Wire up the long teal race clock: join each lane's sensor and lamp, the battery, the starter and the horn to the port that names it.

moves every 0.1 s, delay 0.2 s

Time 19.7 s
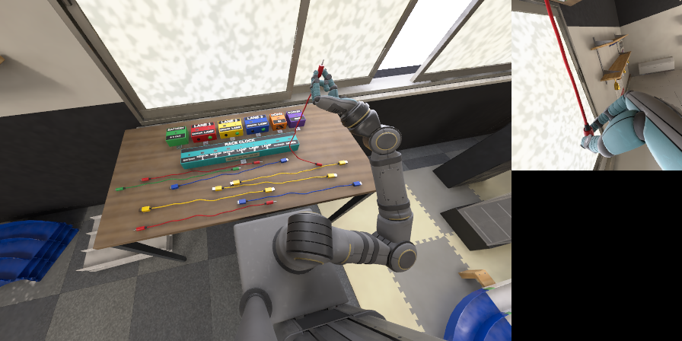C558 R540559357482454587402500479002t513529605i513550606m506537556e593631266

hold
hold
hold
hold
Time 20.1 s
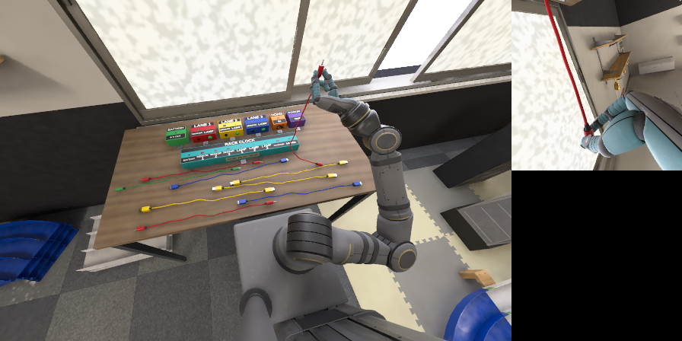C558 R540559357482454587402500479002t513529605i513550606m506537556e593631266

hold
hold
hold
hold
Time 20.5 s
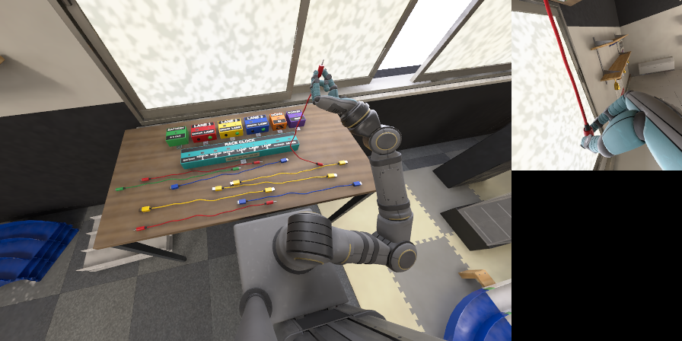C558 R540559357482454587402500479002t513529605i513550606m506537556e593631266

Rt500506498m500500501
hold
hold
hold
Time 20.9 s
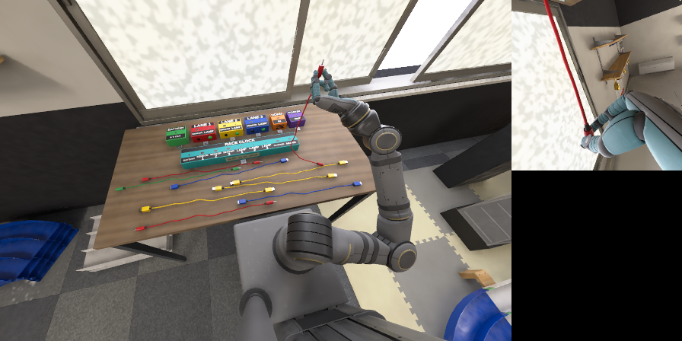C558 R540559357482454587402500479002t513529605i513550606m506537557e593631266

hold
hold
hold
hold
